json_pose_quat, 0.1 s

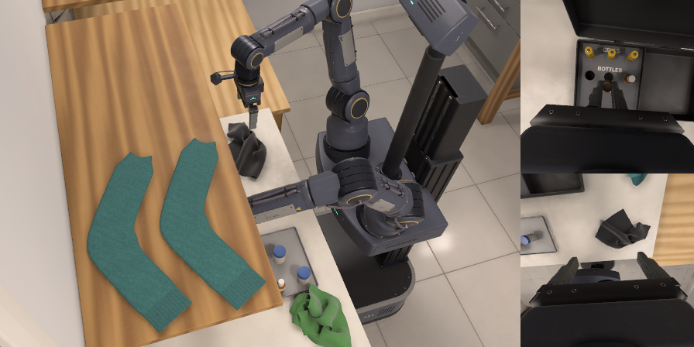R 410 -176 287, 0 0 -100, 0 -100 0, 110. L 649 180 123, 40 0 -91, 0 -100 0, 15. Base. Camera 724 825 1466, -20 -54 -82, -95 30 3
{"right": {"position": [0.410, -0.176, 0.287], "rotation": [0.000, 1.000, 0.000, -0.001], "gripper": 0.110}, "left": {"position": [0.649, 0.180, 0.123], "rotation": [0.000, 0.978, -0.001, 0.207], "gripper": 0.015}, "base": [0.000, 0.000, 0.000]}

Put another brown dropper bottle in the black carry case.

{"left": {"position": [0.668, 0.174, 0.112], "rotation": [0.000, 0.978, -0.001, 0.210], "gripper": 0.000}}
